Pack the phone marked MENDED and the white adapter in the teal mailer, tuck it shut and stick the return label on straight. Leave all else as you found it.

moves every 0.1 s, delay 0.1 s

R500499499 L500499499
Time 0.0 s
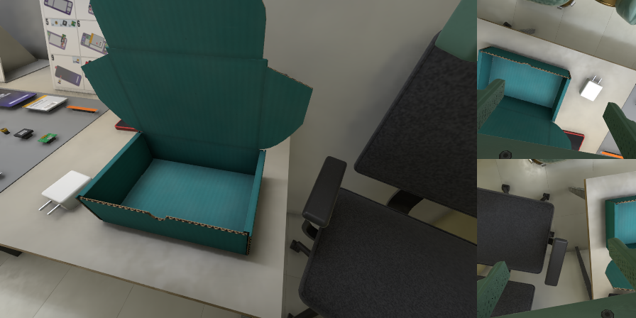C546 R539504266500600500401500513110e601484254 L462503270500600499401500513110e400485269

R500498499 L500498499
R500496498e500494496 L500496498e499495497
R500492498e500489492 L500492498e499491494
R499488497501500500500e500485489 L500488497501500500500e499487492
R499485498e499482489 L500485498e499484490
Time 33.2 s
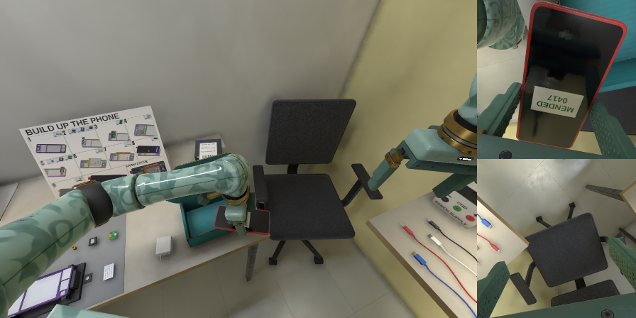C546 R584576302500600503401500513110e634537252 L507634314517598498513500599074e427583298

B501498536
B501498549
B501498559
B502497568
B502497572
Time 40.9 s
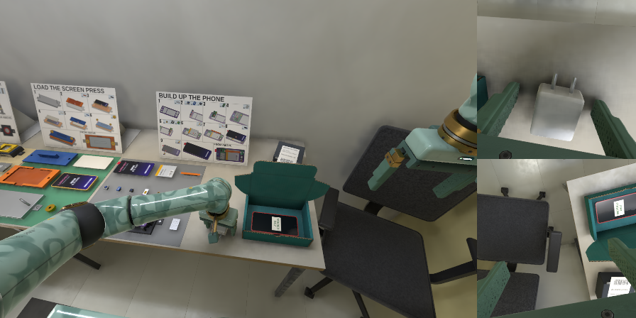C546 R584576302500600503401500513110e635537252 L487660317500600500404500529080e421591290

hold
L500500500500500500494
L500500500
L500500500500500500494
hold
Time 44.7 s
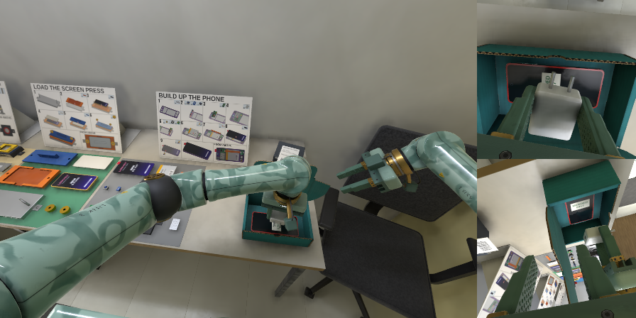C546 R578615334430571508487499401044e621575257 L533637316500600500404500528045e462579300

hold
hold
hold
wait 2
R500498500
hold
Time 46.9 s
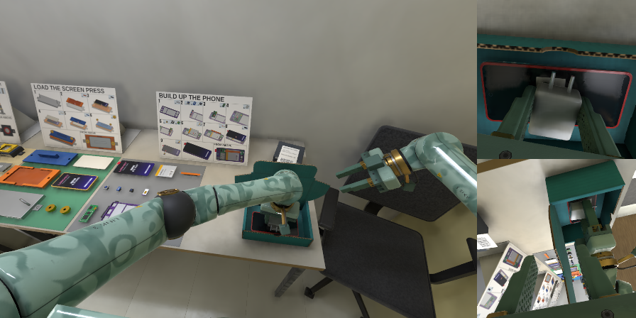C546 R578615334430571509487500401044e621575257 L534657322500600500404500527054e469584294

hold
hold
hold
hold
L500492500
L500482500
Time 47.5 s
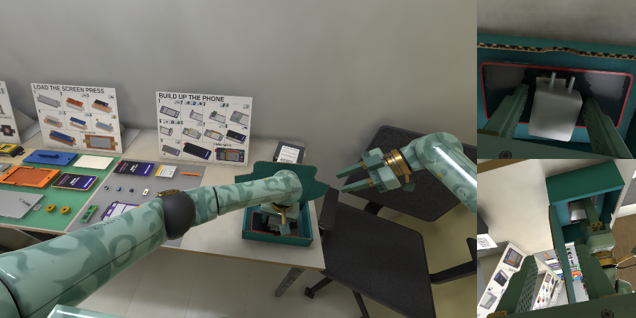C546 R578615334430571509487500401044e621575257 L534656322500600500404500527061e469584294

L499469500
L497461499500499499500
L488461499498492493500
L478466500496484486496
L470472501494479481500
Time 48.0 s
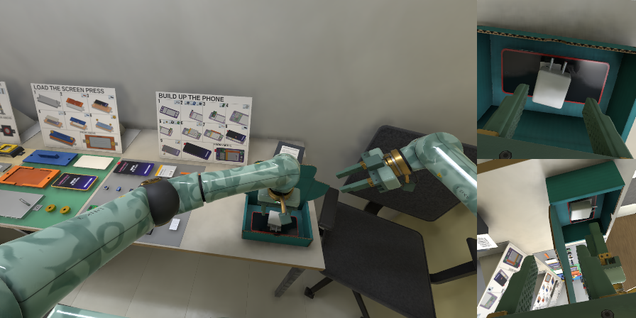C546 R578615334430571509487500401044e621575257 L529637322511599499402511515057e454582300

L468476502492477479500
L470477503489476479500
R500500499 L472478504487477478495
L474479505485478478500
L476480506483478479500
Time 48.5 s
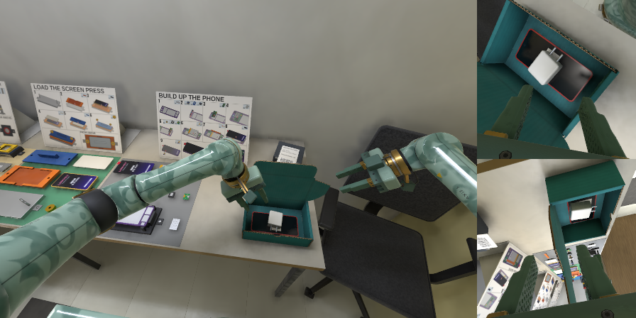C546 R578615334430571509487500401044e621575257 L514625324550587494416546470052e423588293

L479480507481479479500
L482481509480481479495
L485481511479483479500
L487481512477484479500e488508483
L491482514475485479500
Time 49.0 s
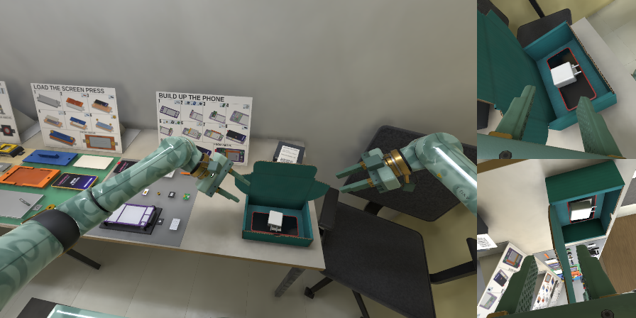C546 R578615334430571509487500401044e621575257 L504615329581558489454551427047e410591284

L494483515475487479497
L497483517474490480500
L500483519473492480500
L504483520473493480500
L507485520475495482500
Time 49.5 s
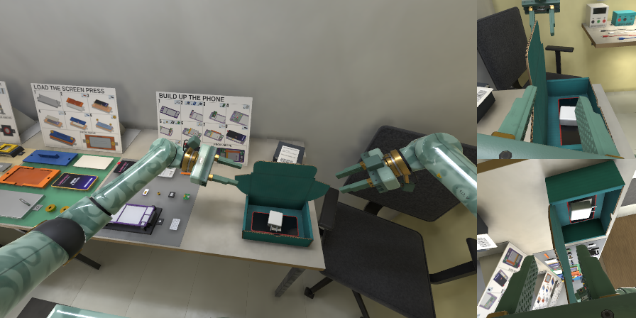C546 R578615334430571509487500401044e621575257 L503606338597518487483519403044e414594283

L507488516480498486500
L506492511487499491500e520504505
L503496506494499495500
hold
L500499499500500500500
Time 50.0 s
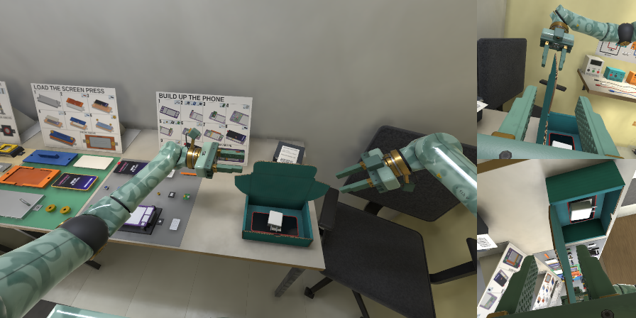C546 R578615334430571509487500401044e621575257 L506603344599500487487500401044e422595285

hold
L500500500
hold
hold
R496503500 L503499498
R492507500500500500497 L508499496500500500497
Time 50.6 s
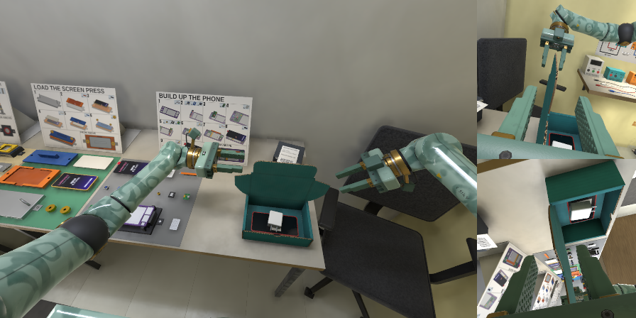C546 R578615334430571509487500401044e621576257 L506602343599500487487500401044e423595285

R487513500 L515500495
R483518501 L520500494500500500497
R480520502 L521500494
R480519502 L519500496500500500497
R484515501 L514499498
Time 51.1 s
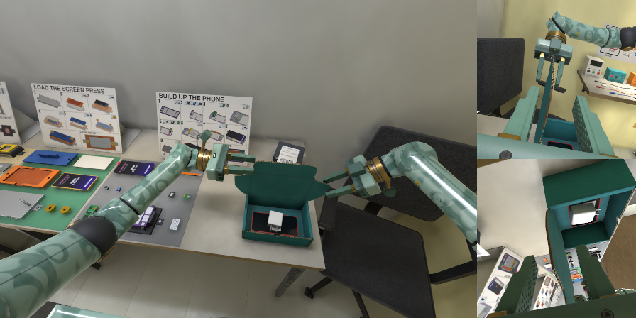C546 R569624335430571509488500401041e616581259 L516603341599500487487500401035e427597285

R490510501500501500497 L509499499
L504499499
R499501500500500500497
hold
R499499500500500500497 L500500499500500500497
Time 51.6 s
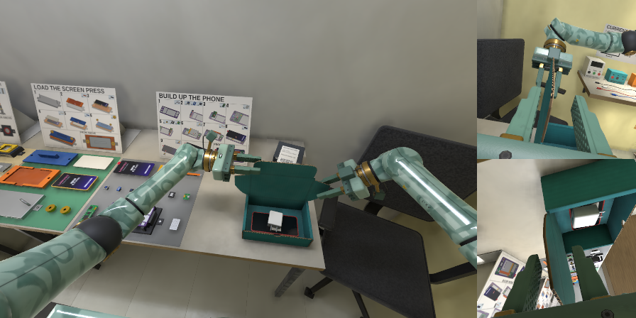C546 R566627336430571509487500401035e614583259 L518603341599500487487500401035e429597285

R500499500
R500499499500500500497 L500500499500500500497
hold
R500500500500500500497 L500499500500500500497
R500500500
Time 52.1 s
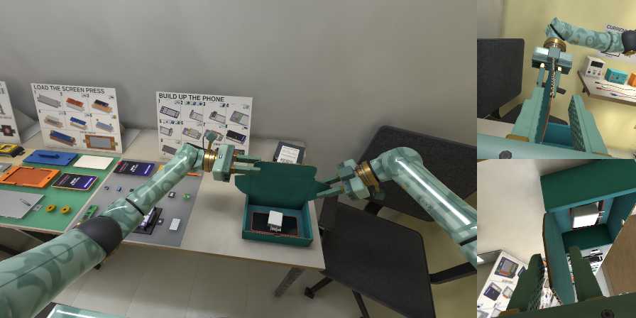C546 R566627336430571509487499401026e614583259 L519603341599500487487500401026e429597285

R500499500500500500497 L500499500500500500497
hold
R500500499501500499497 L500500499500500500497
hold
R500499500500500500497 L499500499500500500497
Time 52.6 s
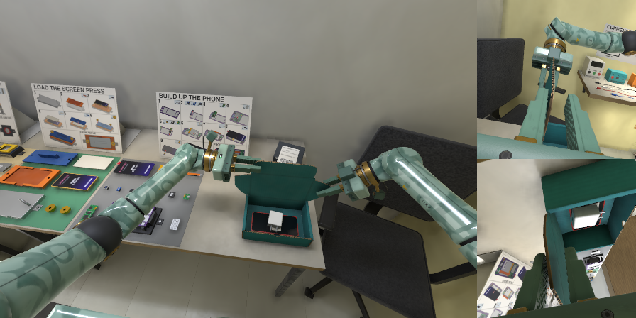C546 R566627336430571509487500401020e614583259 L519603341599500487487500401020e429597285

R500499500 L499499500
R499500500500500500497 L500499500500500500497
R499500499
R500499499500500500497 L500500499500500500497
hold
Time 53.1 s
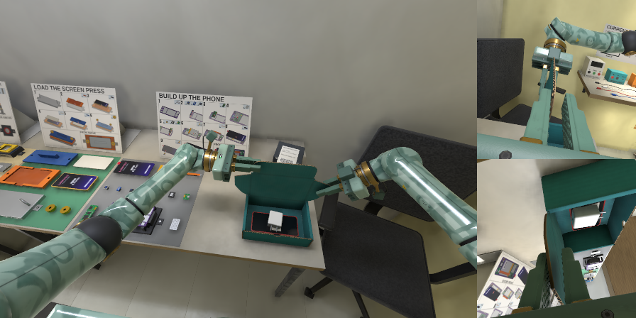C546 R566627336430571509487500401011e614583259 L518603341599500487487500401011e429597285

R500499500500500500497 L500499500500500500497
L500499500
R500500500500500500497 L500499499500500500497
L500500499
R500500499
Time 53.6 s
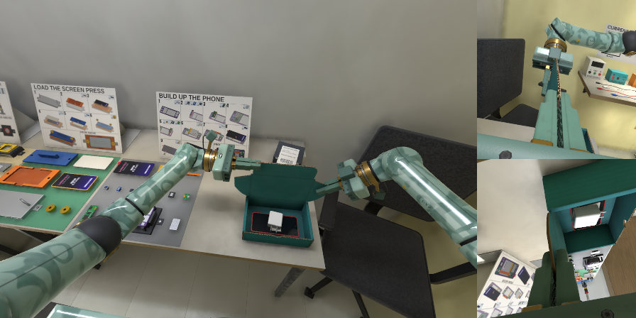C546 R566627336430571509487500401002e614583259 L519602341599500487487500401002e429597285

hold
hold
R500500499499500500508 L499500497505501499500
L499500495512501498500
L499501492521501497500
R500500500 L498502489528501496500
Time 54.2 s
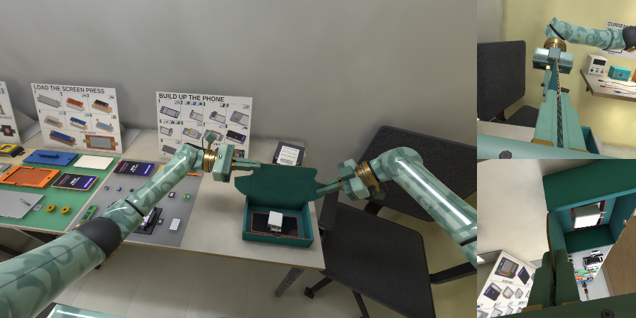C546 R566627336430571509487500401003e614583259 L518603340599500487488512402002e429599283

L498504488532500495500
L498506488533501495500
L498507489533501495500
L498508490534501495500
L498510491534501495500
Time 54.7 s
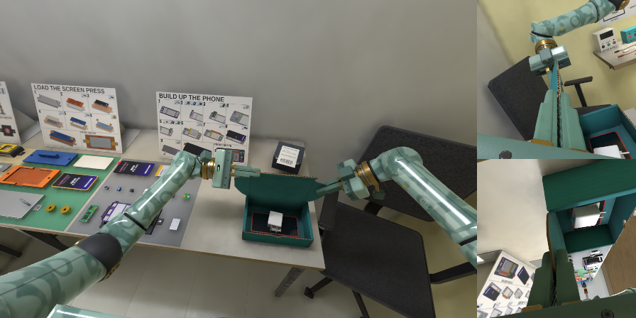C546 R566627336430571509488500401003e614583259 L518605334599500488491566425002e430604276

L498511493534501495500
L498511494533501495500
L499512495533501495500
L499512497533501495500
L499512498533501496500e514504495
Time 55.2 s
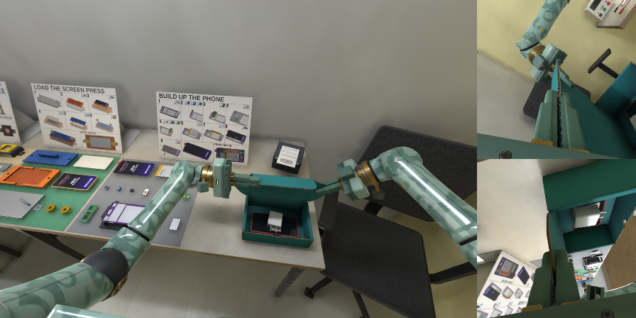C546 R566627336430571509487500401003e614583259 L517611331599500488498597478002e436608271

L499512500533501496500
L500512501533500496500
L500512503534500495500
L500511504533500495500
R500500500500500500500 L500510506533500496500
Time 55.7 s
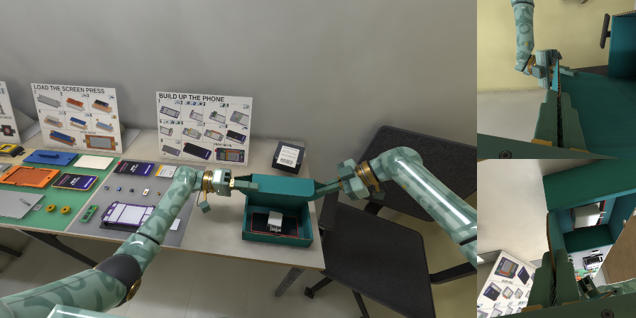C546 R566627336430571509487500401003e614583259 L517617331599500487505592539002e443608270

L500509507532500496500
L501507506528500496500
L501505505522500497500
R501500499 L500502503512500498500
L500500501504500499514
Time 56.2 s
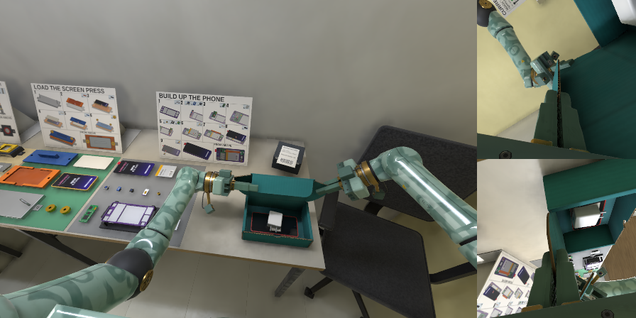C546 R566627336430571509487500401003e614583259 L518621334599501487510563577002e447607273

hold
hold
hold
hold
hold
L492500501
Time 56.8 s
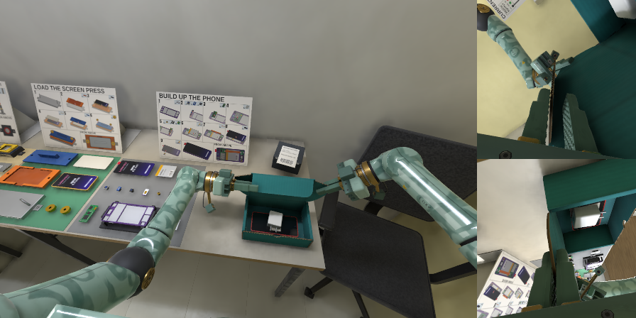C546 R566627336430571509487500401003e614583259 L518621334599500487511562578016e447607273

L482500502501500500508
L466498505504500499500
L455495509508500500518
L458492511514502505500
L468490510519504510503
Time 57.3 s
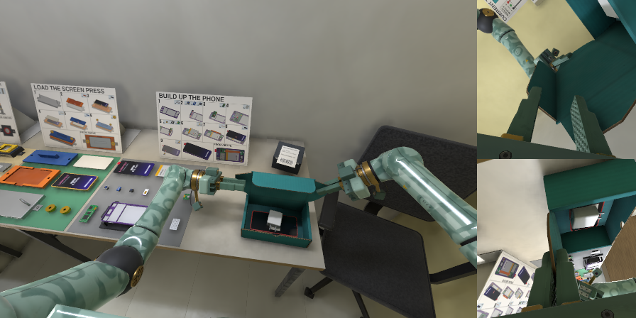C546 R566627336430571509487500401003e614583259 L502620337599502487510555583034e437606275

L481492507521506517500e486492511
L491495506522507523503
L496496506522507525500
L497495506521507525503
L497497506521507525500
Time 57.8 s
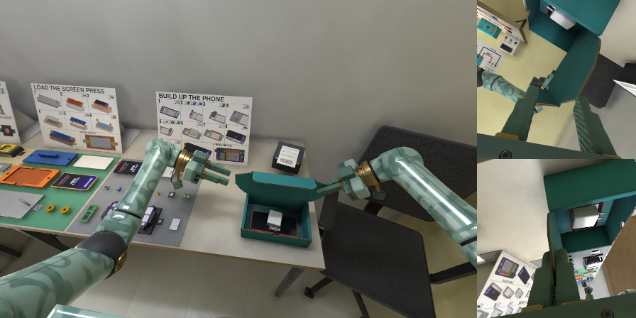C546 R566627336430571509487500401003e614583259 L494617341588544484507522597043e430601281

L500500506520507523497
L508507504514505516500
L517514501507502508497e519503500
L523520498
L523521497500500501497
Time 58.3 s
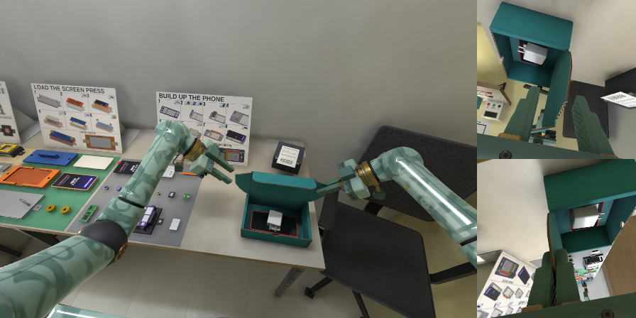C546 R566627336430571509487500401003e614583259 L499621343570571491513500599037e436600283

L517517497500500500500
L511511498500500500497
L506506499
L502502499500500500497
hold
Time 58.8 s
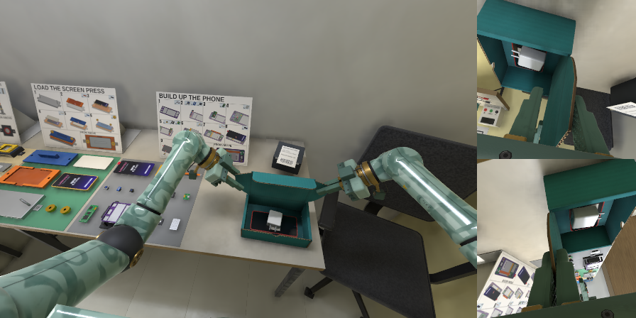C546 R566627336430571509487500401003e614583259 L506628342570571491513500599028e440601282

L499499500500500500497
hold
L500499500500500500497
L500500499
L500500499500500500497
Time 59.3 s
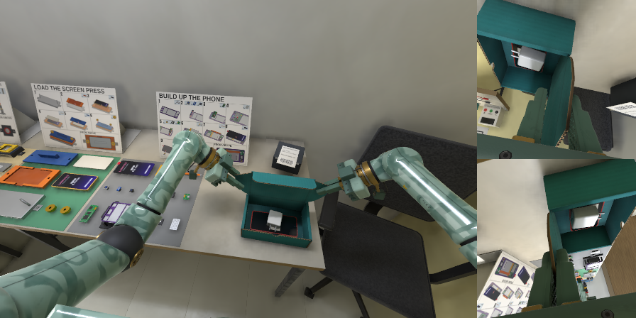C546 R566627336430571509487500401003e614583259 L506627343570571490513500599022e440601282

hold
L500500500500500500497
hold
L500499499500500500497
hold
